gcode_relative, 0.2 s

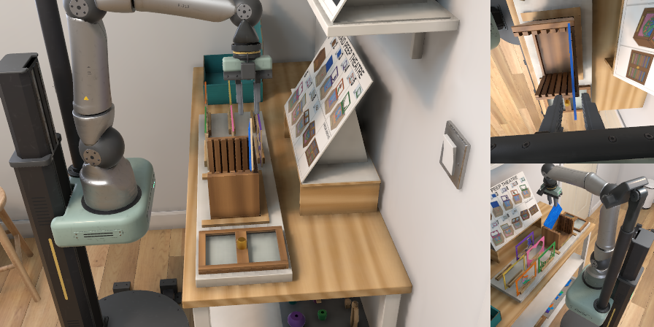R 424 -104 280, -1 -23 -97, 100 1 -1, 26. Camera 374 -1285 871, 3 85 -53, 100 -5 -3

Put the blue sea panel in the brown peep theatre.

G91 G1 X1.0 Y7.7 Z-5.5 A-5.7 B0.4 C-0.5 S26.0
